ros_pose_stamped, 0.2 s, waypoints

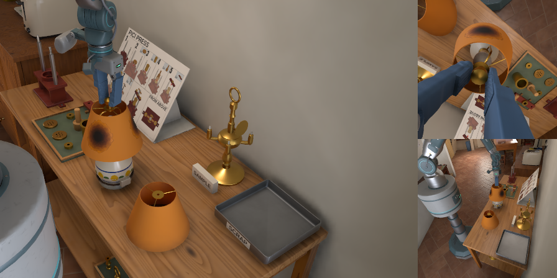R 516 187 299, 1 0 -100, -10 99 0, 25. Base. Camera -142 -660 948, 65 47 -59, 62 -78 7
pose: {position: {x: 0.5157, y: 0.1873, z: 0.2986}, orientation: {x: -0.052, y: 0.999, z: 0.000, w: 0.004}}
gripper: {position: 0.0252}
base: {forward: 0.0000, left: 0.0000, turn_left: 0.000}

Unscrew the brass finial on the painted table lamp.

pose: {position: {x: 0.5093, y: 0.1843, z: 0.2953}, orientation: {x: -0.304, y: 0.953, z: -0.001, w: -0.002}}
gripper: {position: 0.0003}
base: {forward: 0.0001, left: -0.0001, turn_left: 0.000}
